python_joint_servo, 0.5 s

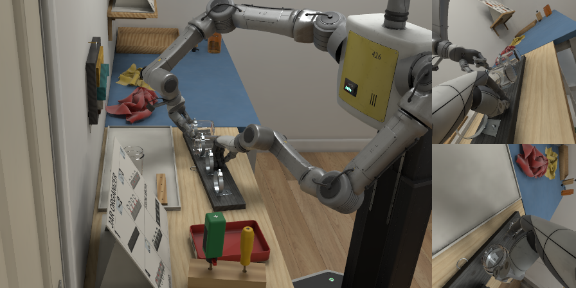R joints 70 70 -101 75 -78 85 -78, 489 -431 94, -44 48 -76, -22 -88 -42, 42, tips 12 10 134, 16 88 135, 7 49 68, -11 47 60. L joints 36 -1 -77 90 13 -46 27, 416 -306 33, 9 -25 -96, -31 91 -27, 0, tips 20 -55 131, 24 -63 136, 6 -48 131, -11 -55 131. Torso joints 815. Camera 1207 1177 968, -41 -79 -46, -90 43 6
right.servo_j([1.215, 1.218, -1.755, 1.311, -1.364, 1.487, -1.353])
right.gripper.move(0.042)
right.move_thumb(0.012, 0.010, 0.134)
right.move_index(0.016, 0.088, 0.135)
right.move_middle(0.007, 0.049, 0.068)
right.move_ring(-0.011, 0.047, 0.060)
left.servo_j([0.633, -0.016, -1.343, 1.577, 0.229, -0.807, 0.463])
left.gripper.move(0.000)
left.move_thumb(0.020, -0.055, 0.131)
left.move_index(0.024, -0.063, 0.136)
left.move_middle(0.006, -0.048, 0.131)
left.move_ring(-0.011, -0.055, 0.131)
torso.move(0.815)

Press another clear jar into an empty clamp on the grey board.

right.servo_j([1.215, 1.346, -1.696, 1.423, -1.390, 1.288, -1.422])
right.gripper.move(0.063)
right.move_thumb(0.010, -0.004, 0.134)
right.move_index(0.016, 0.104, 0.135)
right.move_middle(0.007, 0.047, 0.079)
right.move_ring(-0.011, 0.044, 0.071)
left.servo_j([0.632, -0.018, -1.345, 1.567, 0.228, -0.808, 0.463])
left.move_thumb(0.022, -0.075, 0.121)
left.move_index(0.021, -0.042, 0.128)
left.move_middle(0.006, -0.047, 0.131)
torso.move(0.818)
